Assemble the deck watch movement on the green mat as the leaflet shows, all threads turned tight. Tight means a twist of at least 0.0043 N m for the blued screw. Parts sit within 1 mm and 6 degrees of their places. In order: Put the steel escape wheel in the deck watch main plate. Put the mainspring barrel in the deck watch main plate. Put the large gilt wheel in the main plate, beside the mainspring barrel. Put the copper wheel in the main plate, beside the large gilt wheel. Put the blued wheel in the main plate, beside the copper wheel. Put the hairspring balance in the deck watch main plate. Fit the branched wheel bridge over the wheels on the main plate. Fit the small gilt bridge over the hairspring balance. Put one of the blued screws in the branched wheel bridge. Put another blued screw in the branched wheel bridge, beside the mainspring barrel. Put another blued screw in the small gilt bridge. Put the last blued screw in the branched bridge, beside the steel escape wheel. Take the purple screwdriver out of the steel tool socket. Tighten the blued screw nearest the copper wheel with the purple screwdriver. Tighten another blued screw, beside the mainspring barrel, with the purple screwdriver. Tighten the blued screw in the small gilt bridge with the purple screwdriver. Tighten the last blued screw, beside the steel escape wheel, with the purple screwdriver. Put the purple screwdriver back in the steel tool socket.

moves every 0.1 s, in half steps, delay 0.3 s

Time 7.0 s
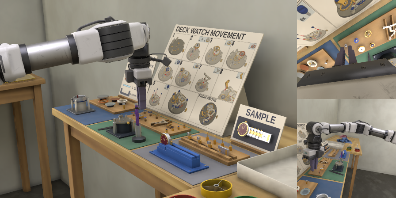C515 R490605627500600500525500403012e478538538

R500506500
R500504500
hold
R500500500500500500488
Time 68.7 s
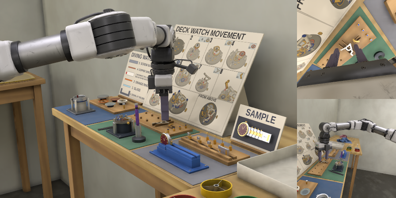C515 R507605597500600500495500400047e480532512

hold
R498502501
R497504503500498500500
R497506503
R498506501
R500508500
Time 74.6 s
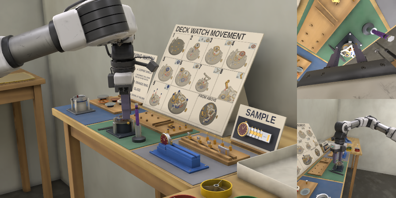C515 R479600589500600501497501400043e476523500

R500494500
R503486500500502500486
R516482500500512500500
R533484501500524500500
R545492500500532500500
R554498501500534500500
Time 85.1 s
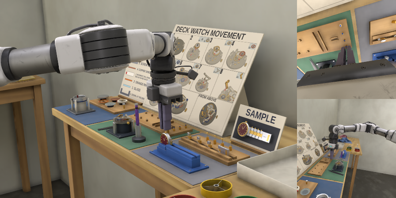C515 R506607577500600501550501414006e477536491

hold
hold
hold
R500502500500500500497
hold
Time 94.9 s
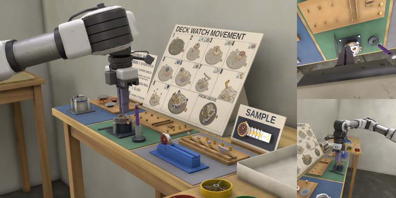C515 R477598593501600500551500414003e478529503

R500504500
R500504500
R500504500
R500504500
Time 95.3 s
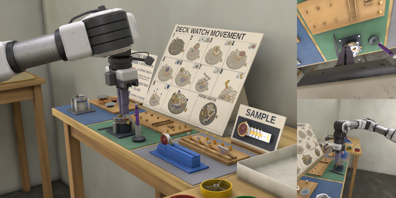C515 R477598593501600500550500413003e478529503

hold
hold
hold
R500502500500500500510
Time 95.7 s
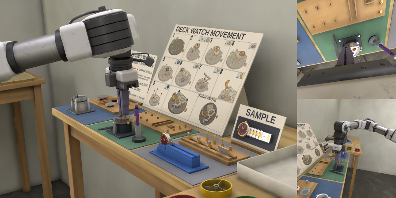C515 R477599593501600500550500413003e478530503

R500502500500500500509
hold
hold
hold
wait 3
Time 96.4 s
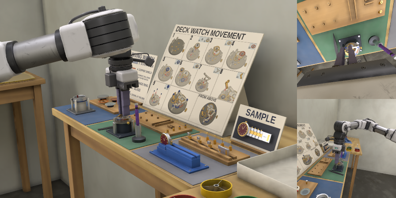C515 R477599593501600500550500413012e478530503

R500496500
R504490499500500500496
R526486493
R551486485
R577492475
R594500471500498500500
R603510469
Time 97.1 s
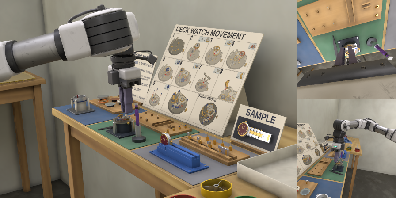C515 R483597592501600500550500413008e478529501

R601518470
R590528472
R572536477502498499500
R548538485
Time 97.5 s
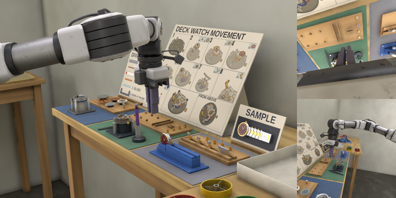C515 R504598585500600500551500414006e478532499

R525532492500500500500
R509518498
R501506502
hold
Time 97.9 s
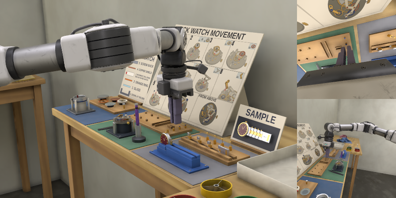C515 R515606582500600501551500414006e479537499

hold
hold
R498502501500502500500
R500502503500504500500
R500504503
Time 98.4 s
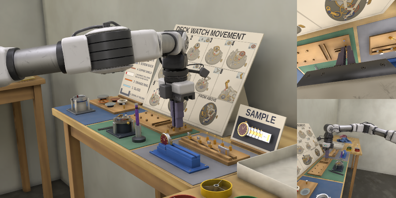C515 R515607582500600501551500414006e479538499

hold
R500504500
R500504500
hold
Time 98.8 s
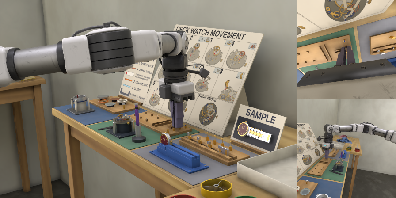C515 R515607583500600501550500413006e479538499

hold
hold
R500502500500500500497
hold
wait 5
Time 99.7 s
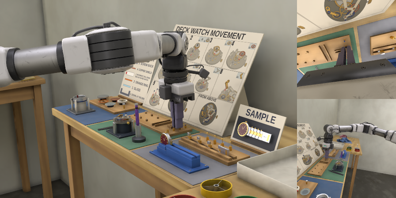C515 R515608582501600501550500413003e479538499

hold
R498496501500500500506
R496486501
R487472503
R474462507
R450460512
R425466518498498501500
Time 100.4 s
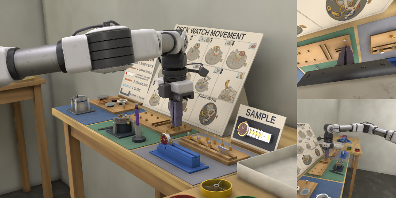C515 R513605583501600501550500413003e479536499

R412476521
R409484524
R408492525
R409496524
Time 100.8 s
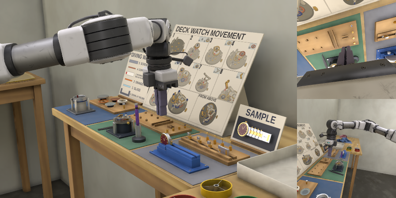C515 R499597586501600500550500414003e478531498

R418500521500498500500
R431504518e503504513
R451508514e503506513
R470510508
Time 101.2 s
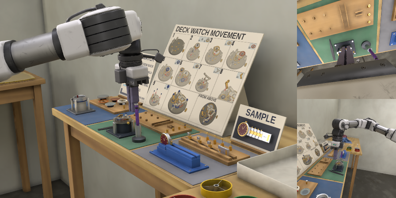C515 R480596591501600500551500414003e478528501

R484506503
hold
hold
hold
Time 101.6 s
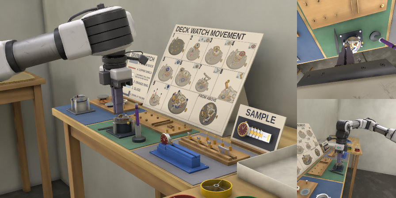C515 R473598593501600500551500414003e478528503

R500502500500508500500
R500502500500514500500
R500502500500510500500
R500504500
R500504500
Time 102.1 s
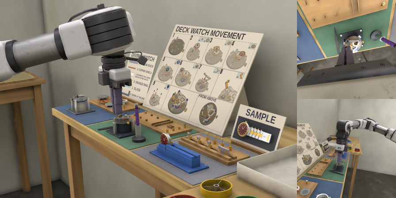C515 R472598593500600500548500412003e478528503

R500504500
R500504500
R500504500
hold
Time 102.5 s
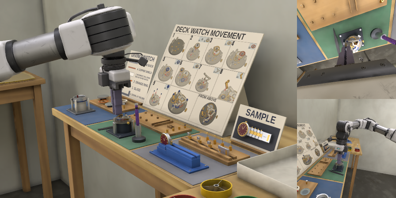C515 R472599593500600500545500411003e478529503

hold
hold
R500502500500500500510
R500502500500500500509
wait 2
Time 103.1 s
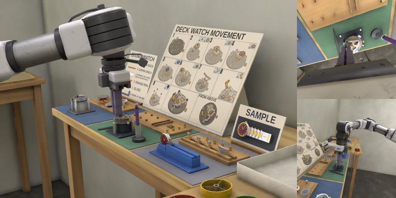C515 R472599593500600500545500411003e478529503

hold
hold
hold
hold
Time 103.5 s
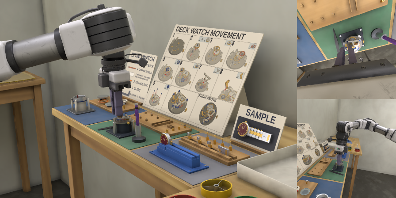C515 R472599593500600500545500411012e478529503

R500496500
R503490500500500500496
R523486496
R547486490500498500500
R573490487500496500500
R590496485500496500500
R599504483500496500500
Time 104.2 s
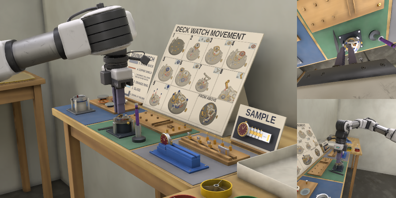C515 R477597592500600500546500411007e478528502

R602508483
R600514481502496499500
R596520482
R585526484
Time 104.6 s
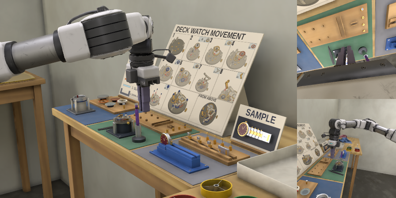C515 R498597589500600500548500412007e478531500

R569532488499498498500
R544534493
R521530497500498500500
R508516501
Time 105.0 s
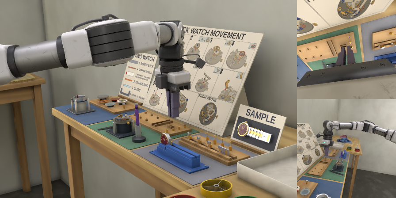C515 R516602585500600500550500413007e479536502

hold
R500500500
hold
hold
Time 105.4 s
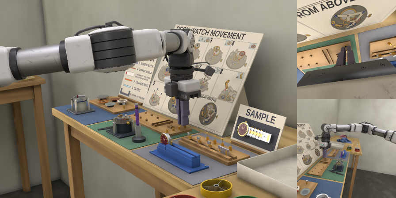C515 R519606585500600500551500414007e480538504

hold
R498500501500494500500
R498502501500490500500
R498502501500492500500
R500502500
R500504500
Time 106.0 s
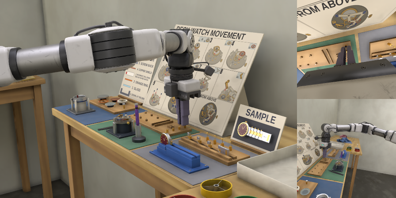C515 R519607585500600500554500416007e480538503

R500506500
R500506500
R500504500
hold
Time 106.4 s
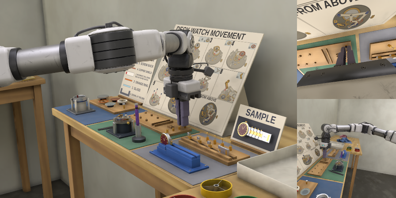C515 R519607585500600500555500416007e480538503

hold
hold
R500502500500500500497
hold
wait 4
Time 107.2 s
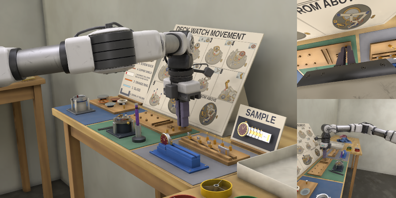C515 R519608585501600500555500416003e480539503

hold
R500502500500500500506
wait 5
R500496500
R497486500
R484470500
R465460499
R436460500500502500500
R411468501
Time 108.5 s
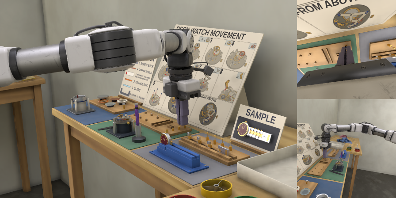C515 R517605585501600500555500416003e480537503

R399478500498502501500
R397484500498502501500
R395492501498504501500e494486484
R395496501e496492490
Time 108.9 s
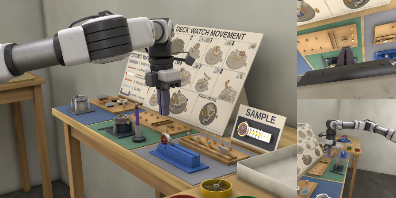C515 R500598585501600500554500416003e478531497

R403500502
R416504501501502502500
R439508500
R460510500
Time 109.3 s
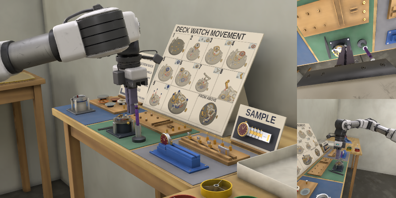C515 R479596585501600500552499415003e477528495

R482508500498500501500
hold
R500500500
hold
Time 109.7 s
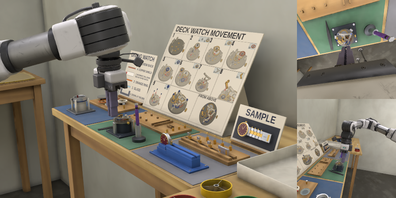C515 R469598585500600500552500414003e477527495

hold
R500500500500498500500
R500502500501496502500
hold
R500502500
R500504500
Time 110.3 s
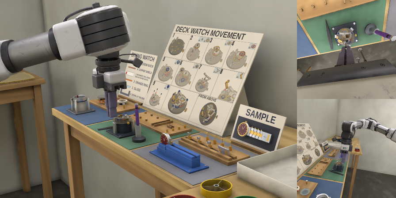C515 R469598585500600500553500415003e477528495

hold
R500504500
R500504500
hold
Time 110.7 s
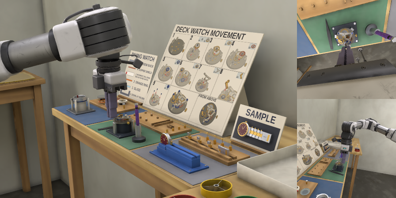C515 R469599585500600501553501415003e477528495

hold
hold
R500502500500500500510
R500502500500500500509
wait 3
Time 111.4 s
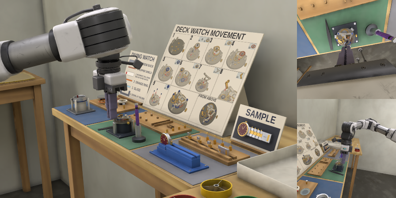C515 R469599585500600501553501415003e477528495

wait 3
R500494500
R500488500500500500510
R502472499500502500500
R506456495500506500500
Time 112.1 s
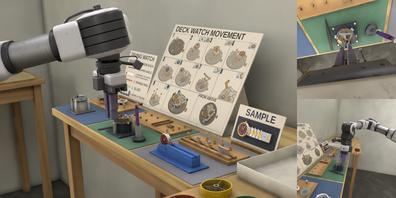C515 R469599585500600501553501415012e477528495

R518444484500516500500
R529444475500526500500
R536452468500530500500
R538466467500532500500
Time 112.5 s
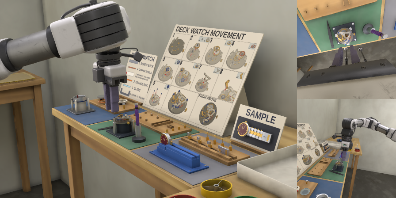C515 R471591584500600501548501412022e475524493

R541478464500532500500
R541486464500532500500
R538494464500532500500
R536500468500530500500
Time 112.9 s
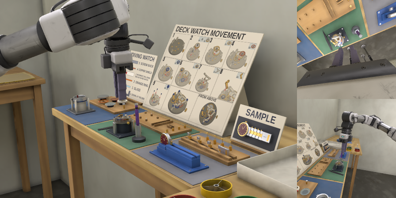C515 R479583577500600501527501404022e471520486

R527506476500524500500
R518508484500516500500
R509506492500508500500
hold
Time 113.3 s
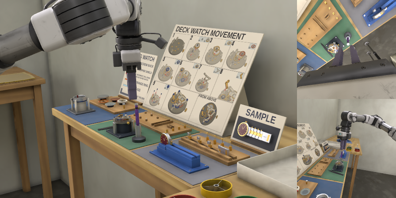C515 R486582570500600501506501400022e469519481

hold
hold
R500502503497500497500
R498504504496500493500
R498510504
